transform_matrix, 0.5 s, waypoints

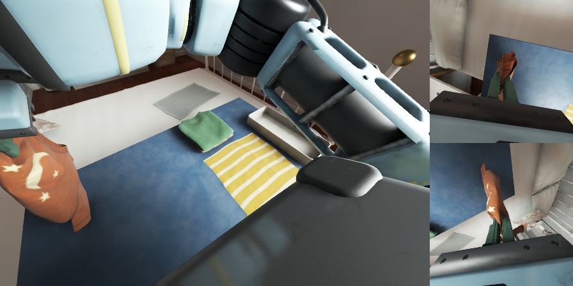R 478 159 1067, 43 33 -84, -7 94 34, 6. L 582 169 1065, 2 34 -94, 9 -94 -34, 8. Base. Head -31 49. Camera 205 -41 1231, 56 -34 -75, -52 -85 0
right matrix: -0.901 -0.065 0.428 0.478 0.091 0.938 0.335 0.159 -0.423 0.341 -0.839 1.067; gripper: 0.006
left matrix: 0.996 0.086 0.017 0.582 0.075 -0.937 0.341 0.169 0.045 -0.339 -0.940 1.065; gripper: 0.008
base: 0.000 0.000 0.000
head: -0.549 0.850

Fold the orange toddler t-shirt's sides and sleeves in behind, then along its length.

right matrix: -0.900 -0.067 0.430 0.483 0.076 0.949 0.306 0.114 -0.429 0.308 -0.849 1.026; gripper: 0.004
left matrix: 0.996 0.087 0.021 0.587 0.076 -0.947 0.312 0.123 0.047 -0.309 -0.950 1.023; gripper: 0.006
head: -0.547 0.849
